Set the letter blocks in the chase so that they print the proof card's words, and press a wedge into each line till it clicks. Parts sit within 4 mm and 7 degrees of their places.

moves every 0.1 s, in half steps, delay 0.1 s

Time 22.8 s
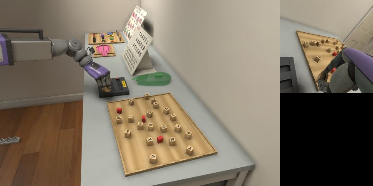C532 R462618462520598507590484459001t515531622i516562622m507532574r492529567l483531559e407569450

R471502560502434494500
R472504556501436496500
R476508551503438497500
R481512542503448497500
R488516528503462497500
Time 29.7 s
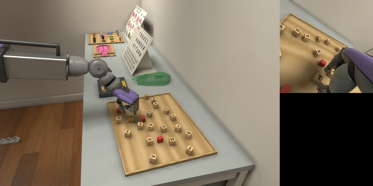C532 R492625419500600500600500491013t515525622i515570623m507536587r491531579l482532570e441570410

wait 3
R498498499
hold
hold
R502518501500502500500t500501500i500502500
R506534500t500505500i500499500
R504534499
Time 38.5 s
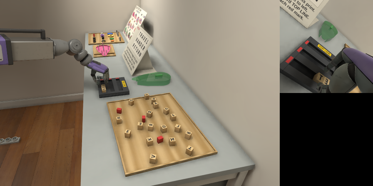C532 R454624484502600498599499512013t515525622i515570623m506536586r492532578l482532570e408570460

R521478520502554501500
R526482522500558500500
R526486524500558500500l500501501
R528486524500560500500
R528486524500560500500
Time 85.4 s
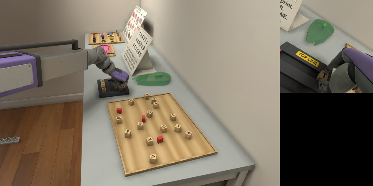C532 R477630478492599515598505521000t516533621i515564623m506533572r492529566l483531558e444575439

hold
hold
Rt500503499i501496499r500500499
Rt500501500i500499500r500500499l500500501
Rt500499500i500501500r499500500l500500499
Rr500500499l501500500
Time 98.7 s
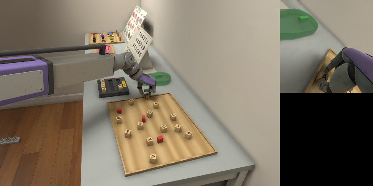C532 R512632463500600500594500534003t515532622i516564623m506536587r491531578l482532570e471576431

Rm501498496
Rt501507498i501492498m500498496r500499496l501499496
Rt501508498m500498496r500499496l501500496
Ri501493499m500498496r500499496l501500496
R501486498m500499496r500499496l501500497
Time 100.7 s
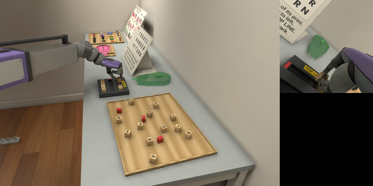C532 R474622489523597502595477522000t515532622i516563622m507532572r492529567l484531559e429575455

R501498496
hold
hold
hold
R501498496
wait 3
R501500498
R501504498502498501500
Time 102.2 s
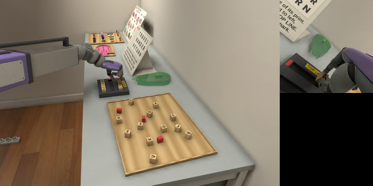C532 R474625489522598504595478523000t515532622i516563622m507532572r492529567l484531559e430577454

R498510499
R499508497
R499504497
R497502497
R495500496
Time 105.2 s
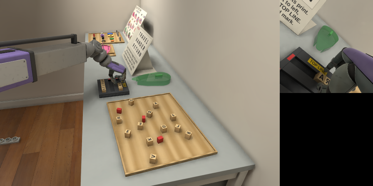C532 R476625487503600500596498528012t515525622i515570623m507533581r492529573l482531565e440570450

R529468404502442501500m500501503r500501503l500501502
R532478395500436500500m499501502r500501502l500501502
R535484391500434500500m499501502r500502502l500501504
R536488390499434502500m500501502
R535492391499434502500m500502502l500500502
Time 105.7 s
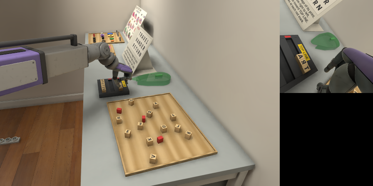C532 R484619463502600501568498574013t515525622i515570623m506535586r492531577l482532569e454565415

R534494393499434502500m500501501l500500501
R535494391501434503500l500500501
R535494391501432503500
R535496391499432502500
R535498391499432502500
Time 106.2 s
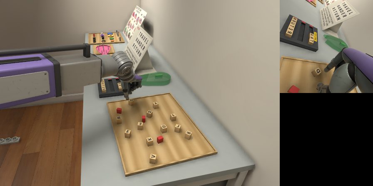C532 R493618435501600502515498599013t515525622i515570623m506536587r492532578l482532570e475564388

R535500391499432502500
R535502391497432503500
R535504391497432503500
R535506391497432503500
R534508393497432501500
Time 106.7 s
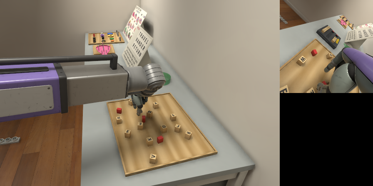C532 R502618408500600502456498590013t515525622i515570623m506536587r492532578l482532570e497565371

R534510393496432501500
R534512393496434501500
R535514391495434502500
R532516399495436502500
R530518405496440501500
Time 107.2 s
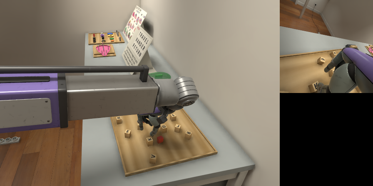C532 R511622381500600502413499550013t515525622i515570623m506536587r492532578l482532570e515568360

R524514424496452501500
R517510444496464501500
R508506469496478501500
R503502486
hold
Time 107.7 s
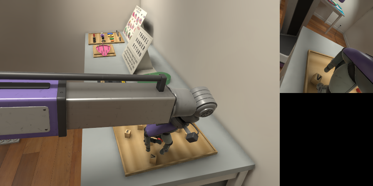C532 R516625366500600501402499519013t515525622i515570623m506536587r492532578l482532570e520571357

hold
hold
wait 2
R498500499
R497500501
hold
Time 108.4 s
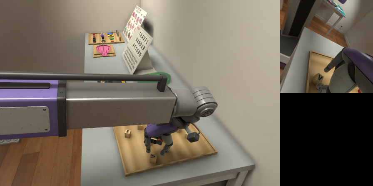C532 R516625366499600500402499519013t515525622i515570623m506536587r492532578l482532570e520571357

R498498499
hold
hold
R494518498t500503500i501494500
R490536499t500505500i501492499
R492534499t500505500
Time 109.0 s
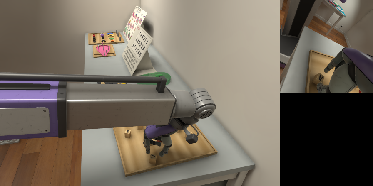C532 R515629366499600500402499519009t515527622i515566623m506536587r492532578l482532570e520574357

R497520501t500505500
R500510500t500504500i499500500
Rt500502499i500503500
Rt500505498i500497500m500499497r500499497l501500498
Rt500505498i501494499m500498496r500499496l502499496
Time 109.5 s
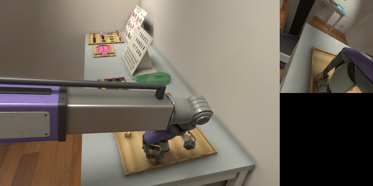C532 R515632366499600500402499519004t515531622i515565623m506536587r492532578l482532570e519577358

Rt500508498i501493499m500498496r500499496
Ri501493499m500498496r500499496l501499496
Rt501508498m501498496r500499496l501499496
Rm501499496r500499496
Rm500499496r500499496l501500496
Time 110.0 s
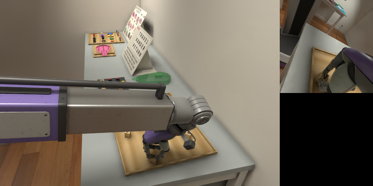C532 R515632366499600500402499519001t515532622i516563622m507533580r492530572l483530563e519577357

R498486499m500499496r500499496
R498462499
R493444514500512500500m500500497r500499496l500500498
R486440542500530500500
R477452568501546503500
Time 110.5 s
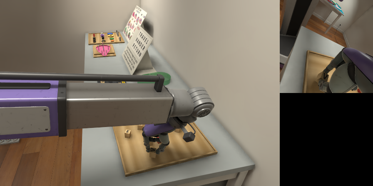C532 R513622370500600500404500528000t515532622i516563622m507532575r492529567l483531559e518568358

R470472589502556505500m500500498r499501498
R468486599502560505500
R467492603505564504500
R467494603507564504500
R465496602507564504500
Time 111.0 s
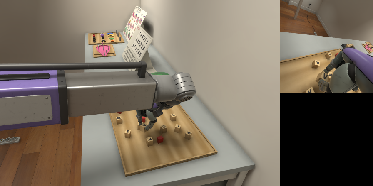C532 R506618393497600502428496569000t515532622i516563622m507533573r492529566l483531559e509566365

R466498600506564502500
R466498600506566500500
R465498602508564501500
R465498602508564501500
R465498602509564499500
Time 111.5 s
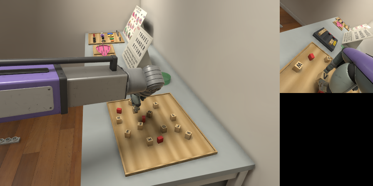C532 R496618422497600508482492598000t515532622i516563622m507532573r492529566l483531559e486566379

R464500600507564498500
R463500602507564498500
R465500602507564498500
R465500602508564496500
R464500604506564494500
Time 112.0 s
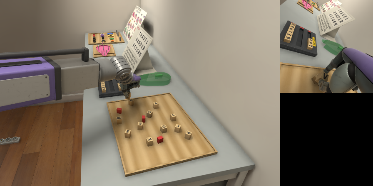C532 R488618449503599512538488592000t515532622i516563622m507532573r492529566l483531559e462568398

R463498603506564494500
R463498603506562494500
R464498606506564494500
R466498607504564493500
R467500603504562493500t502509498m500500499r500500498
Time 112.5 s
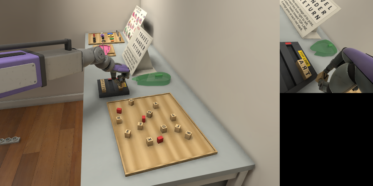C532 R478619476513598511580483557000t515532622i516563622m507532573r492529566l483531559e440570429

R470504595503558492500
R475510580503550492500
R481518557502536494500
R489518532501522496500
hold
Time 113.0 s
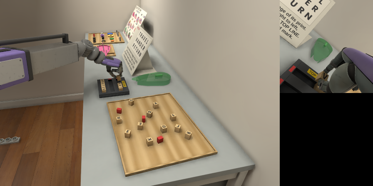C532 R473622493521598507595478524000t516533622i516563622m507533573r492529566l483531558e430573455

hold
hold
R499500497
hold
R501502498497498501500
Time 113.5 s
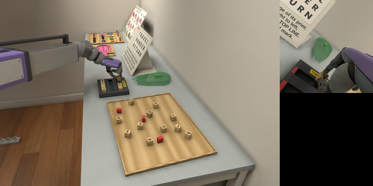C532 R473623494521597506595478522000t516533622i516563622m507533573r492529566l483531558e428575458

R501506498496496501500
R501510496496496501500
R499510496496494501500
R501510496497494501500
R501510498
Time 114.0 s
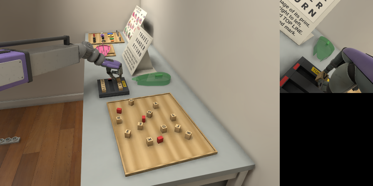C532 R473625494521598504594479526000t516533622i516563622m507533573r492529566l483531558e429577458

R501510498
R499508497
R499504497
R497502497
R495500496
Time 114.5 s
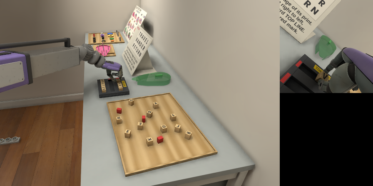C532 R473628494520598504594479527000t516533622i516563622m507533573r492529566l483531558e429579458

R497502497499500504500
R503502499495500513500
R508504501494500523500
R510504501495500526500
R509504499497500522500
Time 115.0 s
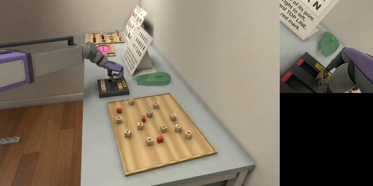C532 R473629494508600500596493527000t516533622i516564622m507533573r492529566l483531558e435576460

R506504494
R503502492499500504500
R500500494t500508497
R499500496
hold
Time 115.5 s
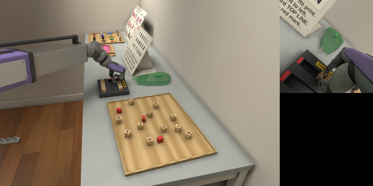C532 R474631493502600499596498527000t516533622i516564622m507533573r492529566l483531558e438576459

hold
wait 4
R501496498
hold
hold
Rt500507498i501495499
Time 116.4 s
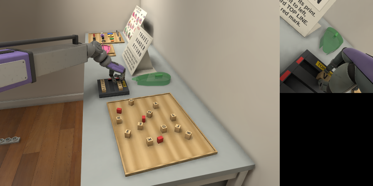C532 R474631493502600499596498527000t516533622i516563622m507533573r492529566l483531558e438576460

Rt500503499i500498500r500500499
Rt500499500i500501500r500500499
Rr499500500
Rt500499500i500501500r499500500
Rt500499500i500501500r500500499
Rt500498500i499502500r500500499
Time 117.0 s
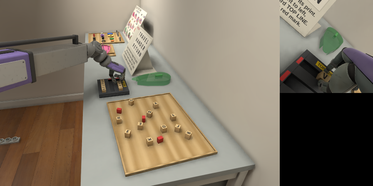C532 R474631493502600499596498527003t516531622i516565623m507533573r492529566l482531558e438576460

Rt500494500i499506500m500501503r500500502l500500502
Rm500502505r500501505
Ri500503500m500502506r500501506l500501508
R499496496i500501500m499502510r500502505l500501506
R500478494500498500500t499499500m500500507r499501507l500502507
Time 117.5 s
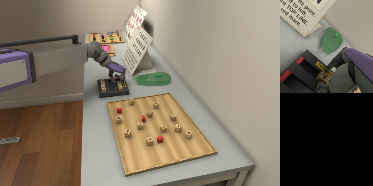C532 R474631493502600499596498527012t516525622i515570623m507534578r492530572l482531563e438576459

R502454488500494500500m500501505
R514446454500482500500m500501503r500501503
R528452410502466501500r500500501l500500502
R539466378501456503500m500501502l500500502
R543474367499452502500
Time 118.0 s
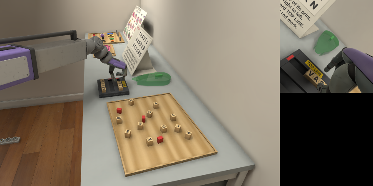C532 R477622484502600499592498540013t515525622i515570623m506536585r491531577l482532568e441568447

R545484361499450502500l500500502
R545488361500448500500
R545496363500448500500
R547502362499448502500
R547512364499450502500
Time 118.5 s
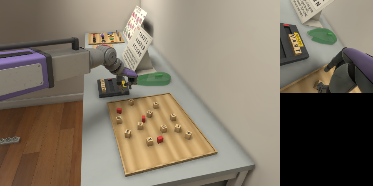C532 R490618446501600500561499579013t515525622i515570623m507536586r491531578l482532570e460564399

R544518365499450502500
R543522369499452502500
R541522381497454501500
R533520403497462501500
R522516429497472501500
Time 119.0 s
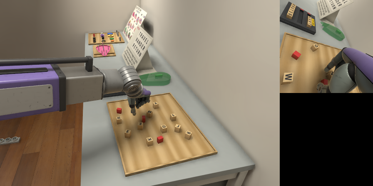C532 R500622416501600501527499596013t515525622i515570623m507536586r491531578l482532570e475568375

R512510460497484501500
hold
hold
hold
hold
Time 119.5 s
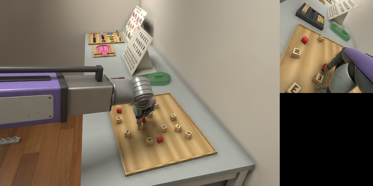C532 R504625406500600500514500599014t515525622i515570623m507536586r491531578l482532570e481570367

hold
hold
R500500500
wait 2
R499498497
hold
R500506500t500503500i500499500
R501522503502498501500t500505500i500497500
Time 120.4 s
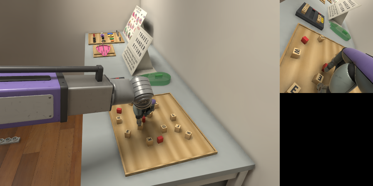C532 R504626407500600499514501599013t515525622i515570623m507536586r491531578l482532570e481570367

R502534505502496501500t500505500
R501528503t500505500i500497500
R500518500t500505500i500496500
Rt500504500
Rt500504500i501496500
